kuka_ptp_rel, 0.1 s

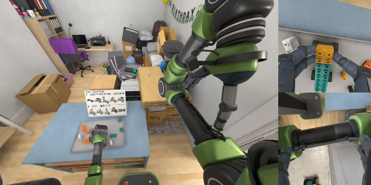R joints -5 79 127 -3 115 2, 275 -200 1501, 0 0 -100, 100 0 0, 126, tips 0 -75 146, 12 74 147, -12 74 147. L joints 3 -8 105 -38 -97 -92, 406 297 841, 1 -4 -100, -10 99 -4, 25, tips 0 21 144, 12 -21 146, -12 -22 146. Torso joints 694. Base. Camera 114 -8 1703, 71 -6 -70, -8 -100 0

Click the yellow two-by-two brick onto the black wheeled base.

R: PTP_REL {A1 0.00, A2 -0.01, A3 -0.05, A4 0.00, A5 0.05, A6 -0.01}
L: GRIP(10.9)
